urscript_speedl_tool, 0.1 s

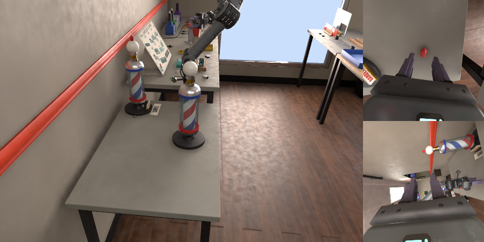R 61 380 1747, -66 0 -75, 0 100 0, 34. L 45 753 1386, 0 100 0, 51 0 86, 46. Base. Camera 822, 0 54 84, 100 0 0

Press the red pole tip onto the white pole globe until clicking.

speedl(in_tool([0.000, 0.000, 0.000, 0.00, 0.00, 0.00]), a=5) # right
rq_move(162) # right
speedl(in_tool([-0.003, 0.000, 0.027, 0.00, 0.00, 0.00]), a=5) # left
rq_move(130) # left
set_base([0.000, 0.000, 0.00])
